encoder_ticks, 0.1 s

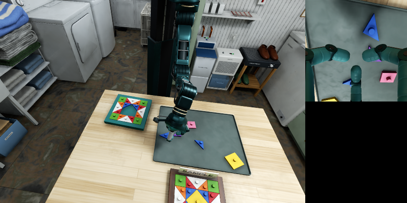R joints 35 49 68 -15 -79 -159, 554 -362 76, 0 0 -100, -53 85 0, 24, tips 0 -20 136, 17 10 137, -18 10 136. Torso joints 603. Base. Camera 835 -667 732, -58 36 -73, 50 87 4
2442,2607,2817,1875,1144,243,24,0,-20,136,17,10,137,-18,10,136,603,0,0,2048

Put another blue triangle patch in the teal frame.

2436,2606,2819,1877,1144,241,24,0,-20,136,17,11,137,-18,11,136,603,0,0,2048
